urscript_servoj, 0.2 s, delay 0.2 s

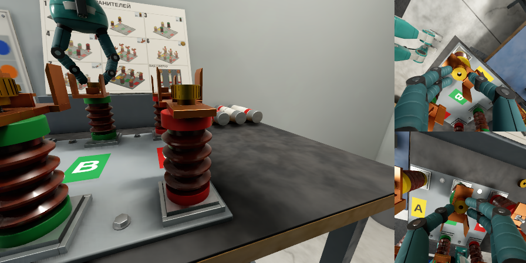R joints 123 30 -70 57 -85 100 -45, 597 -4 156, 0 0 -100, 16 -99 0, 21, tips 0 -19 145, 12 17 146, -12 19 147. L joints 138 81 -92 130 -65 83 103, 376 181 157, 0 0 -100, 88 48 0, 28, tips 0 23 146, 12 -22 147, -12 -22 147. Torso joints 392. Base. Camera 180 -43 142, 85 -44 -29, -46 -89 0
servoj([2.1450, 0.5323, -1.2213, 0.9999, -1.4922, 1.7514, -0.7845]) # right
rq_move(213) # right
set_thumb([0.000, -0.019, 0.145]) # right
set_index([0.012, 0.017, 0.146]) # right
set_middle([-0.012, 0.019, 0.147]) # right
servoj([2.4133, 1.4127, -1.6090, 2.2632, -1.1391, 1.4486, 1.8017]) # left
rq_move(198) # left
set_thumb([0.000, 0.023, 0.146]) # left
set_index([0.012, -0.022, 0.147]) # left
set_middle([-0.012, -0.022, 0.147]) # left
set_torso([0.392])
set_base([0.000, 0.000, 0.0000])

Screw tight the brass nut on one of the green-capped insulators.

servoj([2.1416, 0.5296, -1.2025, 0.9983, -1.5041, 1.7675, -1.7373]) # right
rq_move(200) # right
set_thumb([0.000, -0.021, 0.145]) # right
set_index([0.012, 0.018, 0.146]) # right
servoj([2.4952, 1.4068, -1.7199, 2.2711, -1.1337, 1.4002, 2.7312]) # left
rq_move(219) # left
set_thumb([0.000, 0.018, 0.146]) # left
set_index([0.012, -0.017, 0.147]) # left
set_middle([-0.012, -0.018, 0.147]) # left
set_base([0.000, 0.000, -0.0001])
